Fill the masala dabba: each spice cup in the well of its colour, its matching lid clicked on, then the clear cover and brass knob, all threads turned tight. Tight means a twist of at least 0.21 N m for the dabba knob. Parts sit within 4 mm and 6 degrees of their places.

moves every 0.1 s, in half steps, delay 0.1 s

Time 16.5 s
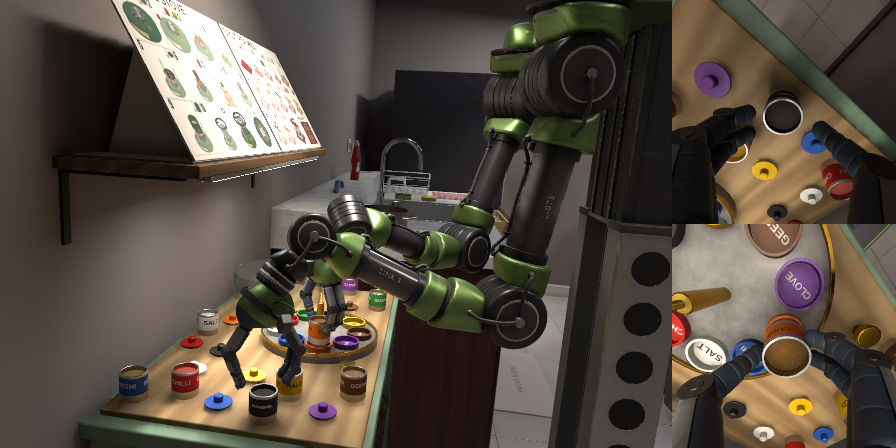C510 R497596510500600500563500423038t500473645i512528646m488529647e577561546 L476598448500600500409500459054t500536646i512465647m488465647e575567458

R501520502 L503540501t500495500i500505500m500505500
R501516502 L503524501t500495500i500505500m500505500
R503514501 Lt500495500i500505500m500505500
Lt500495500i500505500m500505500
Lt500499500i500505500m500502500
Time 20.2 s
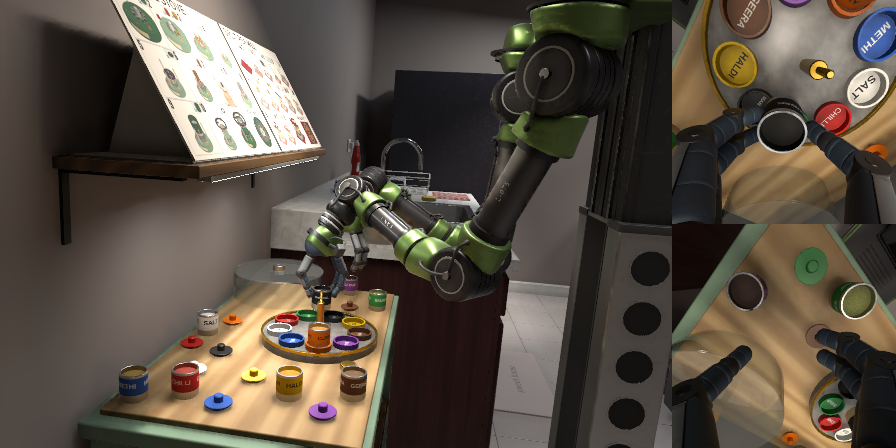C510 R514587605500600499564499423064t500459645i512540646m488540647e600568570 L501592550500600500409500459039t500528645i512472647m488472647e566560490

hold
R503498510
hold
hold
hold
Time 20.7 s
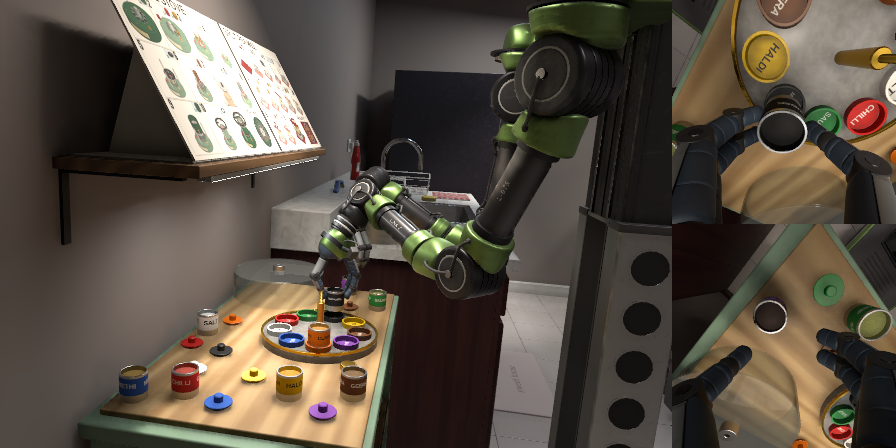C510 R516587611500600500564500423064t500459645i512540646m488540647e600568570 L505594554500600500409500459039t500528645i512472647m488472647e567560491

hold
hold
R501498495 L501498495
hold
R501498495
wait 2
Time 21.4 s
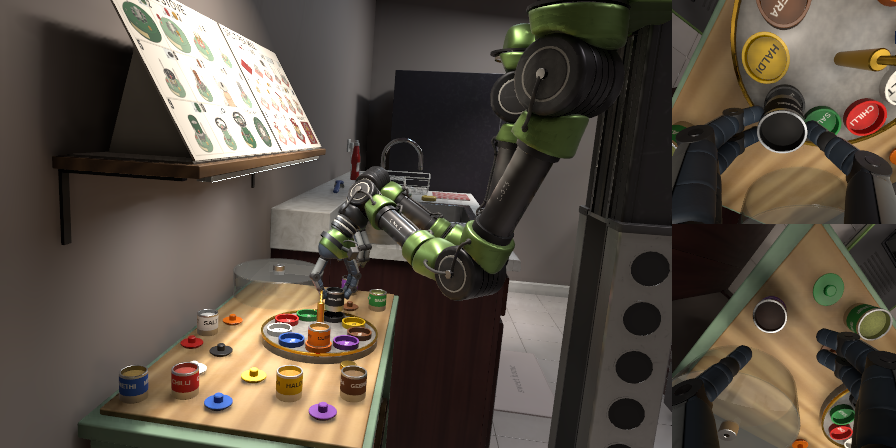C510 R516587610500600500564500423064t500459645i512540646m488540647e600568570 L505594553500600500409500459039t500528645i512472647m488472647e567560491

hold
L501504495
L500510493
L500516493
L501520495
L501522497
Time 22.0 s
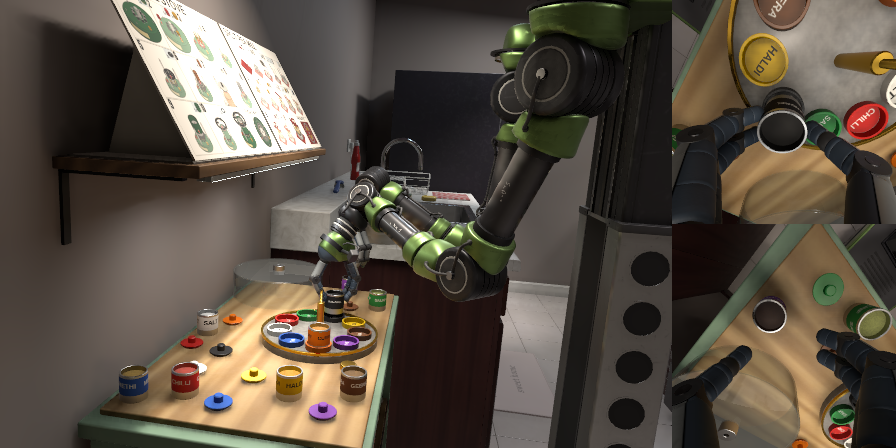C510 R516587610500600500564500423064t500459645i512540646m488540647e600568570 L505596553500600500409500459039t500528645i512472647m488472647e568561490

L501522497
L502520499
L502516499
L502510499
hold
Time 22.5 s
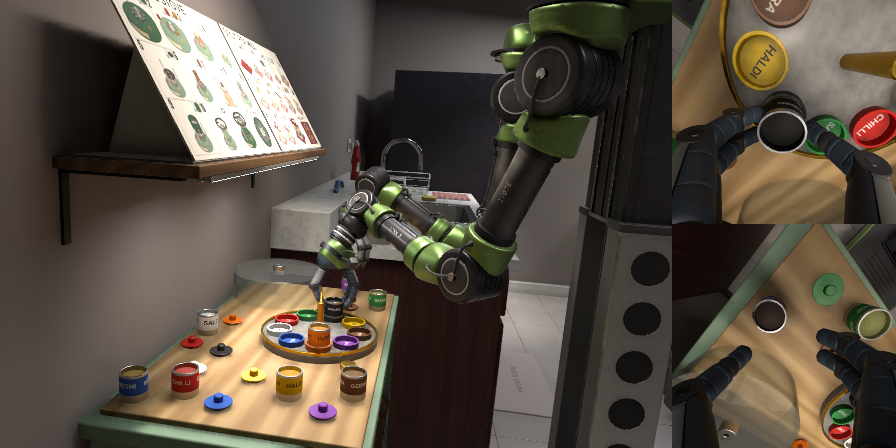C510 R516587610500600500564500423064t500459645i512540646m488540647e600568570 L505600553500600500409500459039t500528645i512472647m488472646e568561489

hold
L501500497500498500500t500493498i500507498m500507498
Lt500498500i500502500m500502500
Lt500501500i500499500m500499500
L501496497500500500500t500502500i500498500m500498500
L502480496t500503500i500497500m500497500
L501460497t500504500i500496500m500496500
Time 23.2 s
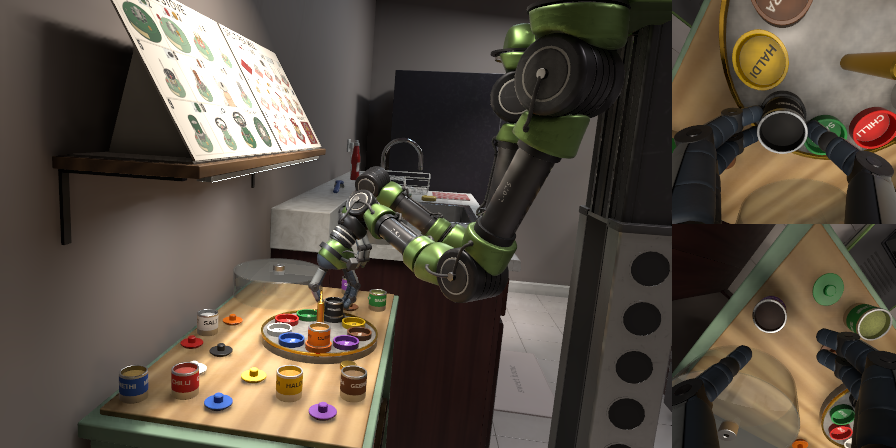C510 R516587611500600500564500423064t500459645i512540646m488540647e600568570 L505600552500600500409500459043t500530645i512471647m488470647e568561489

L492444491t500511500i500489500m500489500
L479440480500498500500
L455446459500494500500m500493500
L431458439500490500500i500497500
L409470422500488500500
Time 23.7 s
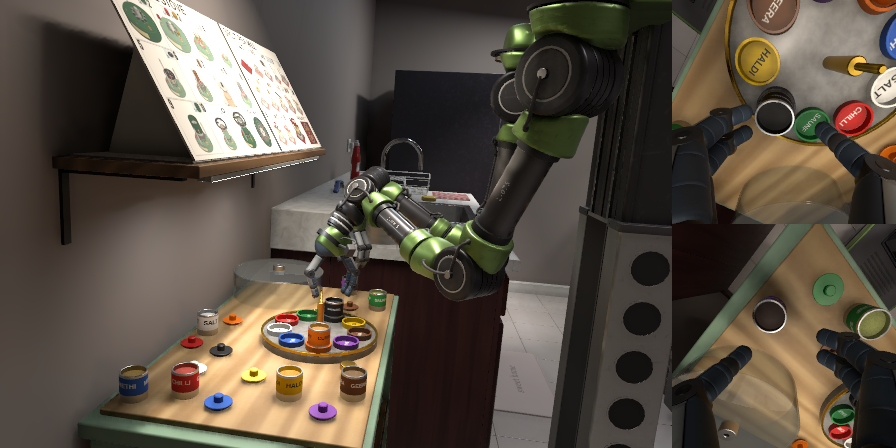C510 R516587611500600500564500423064t500459645i512540646m488540647e600568570 L501590549500600500410500457064t500541645i512460647m488460647e565560490

L397480410500486500500
L391486404498486501500
L393492399498486501500
L397498394499486503500
L399502390501486502500
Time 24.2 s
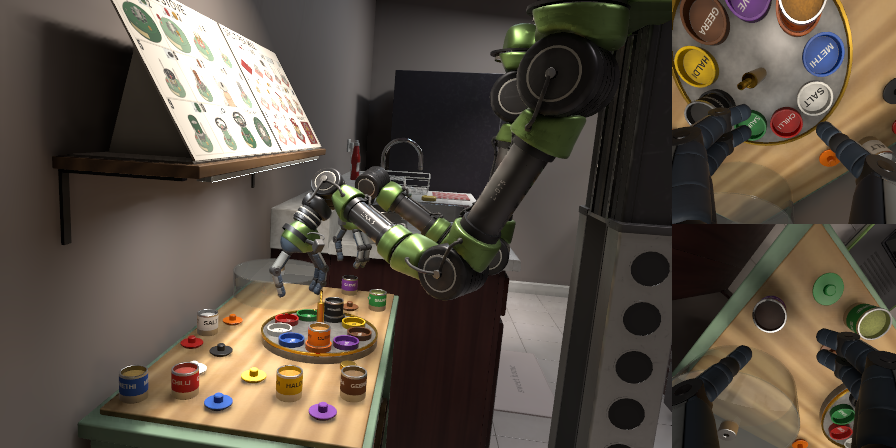C510 R516587610500600500564500423064t500459645i512540646m488540647e600568570 L480587531501600500414501449064t500541645i512460647m488460647e556558486

L403504388501486502500
L405504387500486500500
L406506386498486501500
L406506386498486501500
L405504384499486503500
